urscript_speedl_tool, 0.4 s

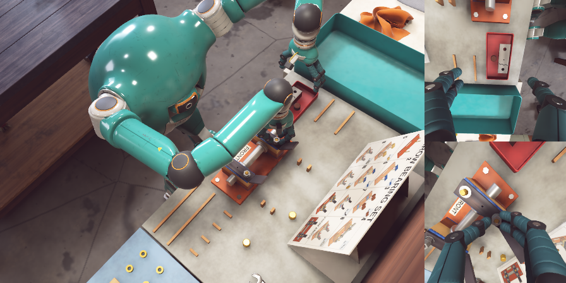R 73 1105 631, 0 100 1, 100 0 7, 14, tips 0 -15 146, 12 15 147, -12 16 147. L 157 1034 806, 0 100 1, -74 -1 67, 115, tips 0 66 145, 12 -65 146, -12 -65 147. Base. Camera 1209, -9 86 49, 99 11 0

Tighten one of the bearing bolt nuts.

speedl(in_tool([-0.003, 0.002, 0.004, 0.00, 0.00, 0.04]), a=5) # right
rq_move(255) # right
set_thumb([0.000, 0.014, -0.007]) # right
set_index([0.000, -0.008, -0.004]) # right
set_middle([0.000, -0.009, -0.005]) # right
speedl(in_tool([0.000, 0.000, 0.000, 0.00, 0.00, 0.00]), a=5) # left
rq_move(22) # left
set_thumb([0.000, 0.000, 0.000]) # left
set_index([0.000, 0.000, 0.000]) # left
set_middle([0.000, 0.000, 0.000]) # left
set_base([0.000, 0.000, 0.000])
